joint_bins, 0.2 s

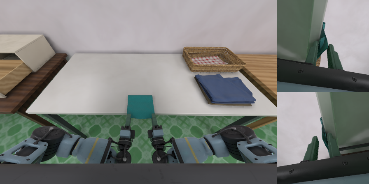R joints 73 26 -116 105 -53 -97 24, 450 -89 7, 100 8 1, 1 1 -100, 22. L joints 72 21 -114 103 -52 -97 21, 448 54 10, 100 -9 1, -1 -1 100, 22. Torso joints 404. Base. Head 0 50. Camera 192 0 544, 64 0 -77, 0 -100 0

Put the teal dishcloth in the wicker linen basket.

128 128 128 127 128 128 128 51 128 128 128 127 128 128 128 52 128 128 128 128 128 128
